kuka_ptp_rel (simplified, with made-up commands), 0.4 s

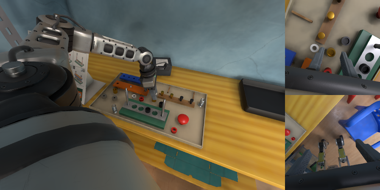R joints 115 31 -91 103 -67 96 -107, 393 -91 332, 0 0 -100, 0 -100 0, 110. L joints 84 79 -108 97 94 -52 -31, 418 403 59, 19 -20 -96, -72 -70 0, 40. Torso joints 417. Base. Head 53 45. Camera 89 65 513, 43 57 -70, 80 -60 0

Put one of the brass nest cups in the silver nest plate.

L: PTP_REL {A1 -0.23, A2 -0.12, A3 -0.14, A4 -0.34, A5 0.01, A6 0.70, A7 0.16}
L: GRIP(40.0)
